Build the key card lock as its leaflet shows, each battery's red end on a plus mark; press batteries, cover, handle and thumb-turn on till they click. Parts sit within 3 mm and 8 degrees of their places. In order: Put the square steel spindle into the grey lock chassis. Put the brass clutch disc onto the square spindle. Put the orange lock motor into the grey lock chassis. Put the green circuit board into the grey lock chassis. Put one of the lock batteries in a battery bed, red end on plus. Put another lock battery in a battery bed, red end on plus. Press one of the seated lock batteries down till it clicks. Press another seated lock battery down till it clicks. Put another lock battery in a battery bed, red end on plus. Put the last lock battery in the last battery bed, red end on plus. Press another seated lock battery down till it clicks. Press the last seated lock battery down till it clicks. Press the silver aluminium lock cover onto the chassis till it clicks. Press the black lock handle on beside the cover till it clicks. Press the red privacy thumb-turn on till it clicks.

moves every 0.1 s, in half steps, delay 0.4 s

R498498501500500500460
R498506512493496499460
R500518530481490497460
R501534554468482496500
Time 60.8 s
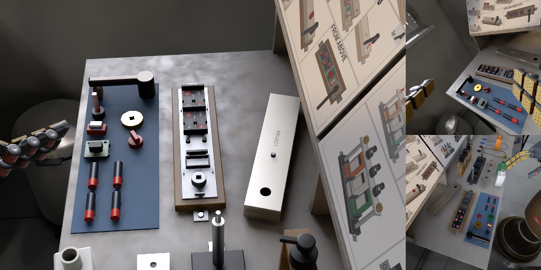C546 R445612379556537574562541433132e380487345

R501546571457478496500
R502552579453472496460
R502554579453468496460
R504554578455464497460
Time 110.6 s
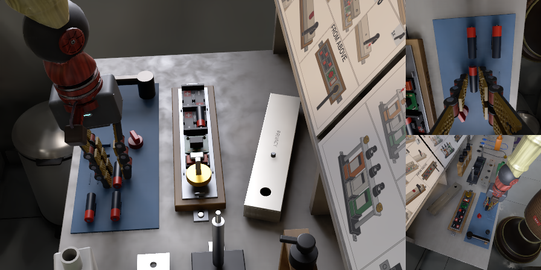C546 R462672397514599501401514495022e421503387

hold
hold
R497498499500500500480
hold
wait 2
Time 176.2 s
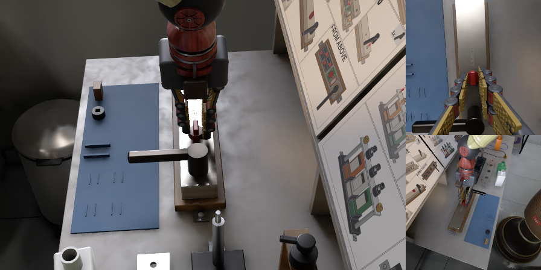C546 R495658409499598521600500505019e421517379

R461406490
R456412488
R463432489
R474456494
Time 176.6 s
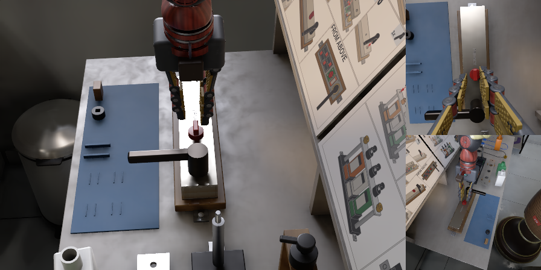C546 R493647408499598521600500505027e416512378

R488478498
hold
hold
hold
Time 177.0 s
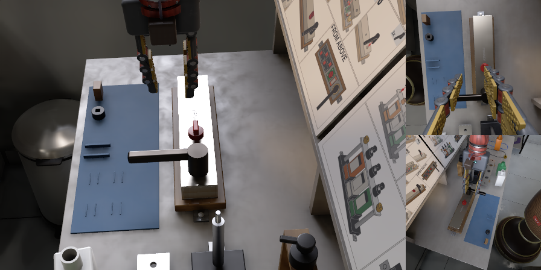C546 R486632406500598521600499505040e404501375

R496496500
hold
hold
hold
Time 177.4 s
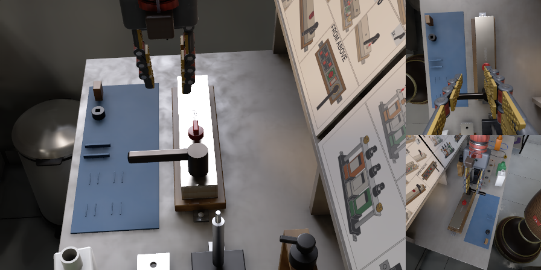C546 R485631406499598521600500505040e403500375

hold
hold
hold
hold
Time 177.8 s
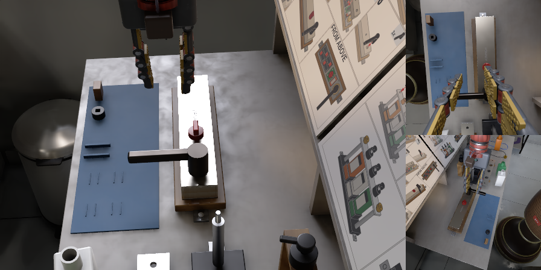C546 R485630406499598521600500505040e403500375

hold
hold
hold
hold
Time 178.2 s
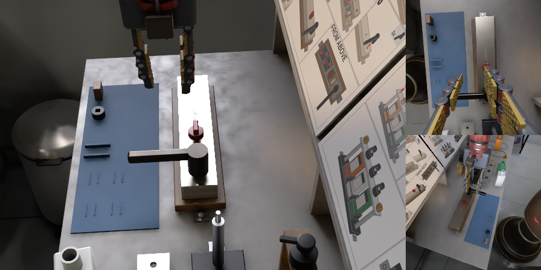C546 R485630406499598521600500505040e403500375

hold
